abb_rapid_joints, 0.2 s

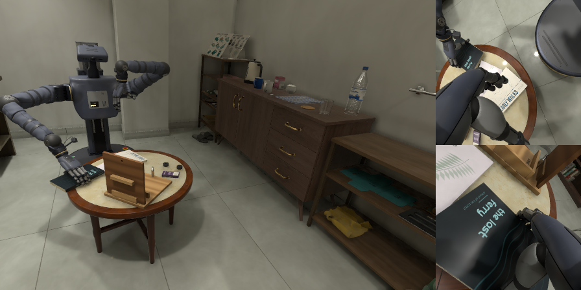R joints 93 45 -119 86 89 -27 9, 620 -209 467, -1 0 -100, 82 57 0, 96, tips 15 -35 108, 22 124 112, 4 123 114, -13 122 112, -28 116 94. L joints 131 35 -100 110 127 -87 -13, 377 121 784, -4 53 -85, -7 85 53, 96, tips 15 12 123, 21 -106 124, 4 -106 125, -13 -107 122, -28 -104 102. Torso joints 297. Base. Camera 1884 -228 1199, -74 53 -41, 55 83 9
T_ROB_R: MoveAbsJ [92.9,44.5,-119.0,85.8,88.6,-26.8,9.1], vmax, fine, tool0;
T_ROB_R: g_MoveTo 96.0;
T_ROB_R: Set_thumb [15.3,-34.9,108.2];
T_ROB_R: Set_index [21.8,123.9,111.9];
T_ROB_R: Set_middle [3.8,123.1,113.8];
T_ROB_R: Set_ring [-12.8,121.9,112.3];
T_ROB_R: Set_little [-28.4,115.7,93.6];
T_ROB_L: MoveAbsJ [131.1,35.0,-100.0,110.0,126.7,-87.3,-12.5], vmax, fine, tool0;
T_ROB_L: g_MoveTo 96.0;
T_ROB_L: Set_thumb [15.1,12.0,123.1];
T_ROB_L: Set_index [21.1,-105.7,124.2];
T_ROB_L: Set_middle [4.0,-106.2,125.3];
T_ROB_L: Set_ring [-12.5,-106.9,121.6];
T_ROB_L: Set_little [-28.1,-104.4,102.2];
Set_torso [297.2];
Set_base [0.0,0.0,0.0];

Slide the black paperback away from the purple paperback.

T_ROB_R: MoveAbsJ [88.4,45.8,-112.5,81.1,103.6,-30.6,-16.6], vmax, fine, tool0;
T_ROB_R: Set_thumb [14.2,-30.8,111.2];
T_ROB_R: Set_index [21.7,119.9,114.9];
T_ROB_R: Set_middle [3.8,122.1,114.8];
T_ROB_R: Set_ring [-12.8,120.4,112.9];
T_ROB_L: MoveAbsJ [131.0,35.0,-100.0,109.9,126.7,-87.3,-12.6], vmax, fine, tool0;
